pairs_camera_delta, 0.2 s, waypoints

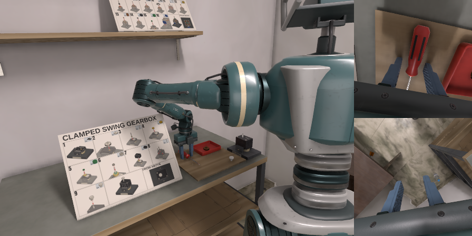R 637 23 964, 6 95 30, -100 4 5, 40. L 49 188 1079, 6 95 31, 87 -20 45, 42. Base. Camera 530, -6 -95 -30

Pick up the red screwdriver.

R: rotation rx=+0.1 ry=+0.0 rz=+0.0 | L: position x=+0 y=+0 z=+0 rotation rx=+0.0 ry=-0.2 rz=-0.1 grip=-40 | base forward=+0 left=+0 turn_left=+0.0
